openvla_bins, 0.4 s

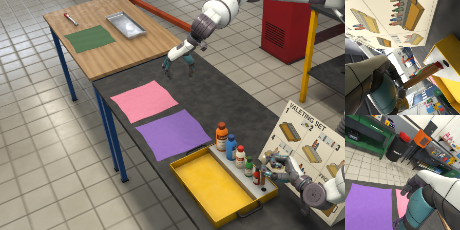R 35 -183 1774, 11 72 68, -99 5 10, 69, tips 21 13 153, 30 102 155, 5 103 154. L 338 184 1499, -91 -16 39, -40 61 -68, 2, tips 25 -42 133, 27 -72 135, 9 -56 78. Base. Camera 1288, -9 -77 -63

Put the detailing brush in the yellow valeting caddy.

128 128 128 128 128 128 148 128 128 128 128 128 128 128 128 128 131 140 130 128 128 127 0 128 128 128 128 128 128 128 128 128 128 128 128
